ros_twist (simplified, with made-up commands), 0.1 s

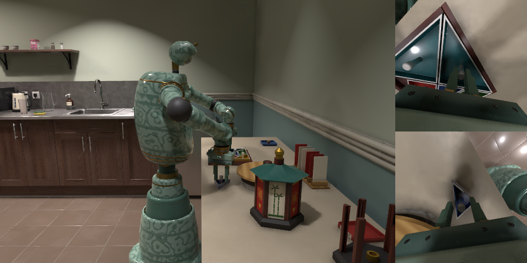R 292 -349 40, 0 0 -100, -91 41 0, 40. L 363 140 53, 0 -1 -100, 73 68 -1, 15. Base. Camera 218 -1579 509, -2 98 -20, 100 2 -1

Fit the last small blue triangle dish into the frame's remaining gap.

right_twist: {linear: {x: 0.004, y: -0.002, z: 0.004}, angular: {x: 0.00, y: 0.00, z: 0.00}}
right_gripper: {position: 0.000}
left_twist: {linear: {x: 0.000, y: 0.000, z: 0.000}, angular: {x: 0.00, y: 0.00, z: 0.00}}
left_gripper: {position: 0.000}
cmd_vel: {linear: {x: 0.000, y: 0.000}, angular: {z: 0.00}}
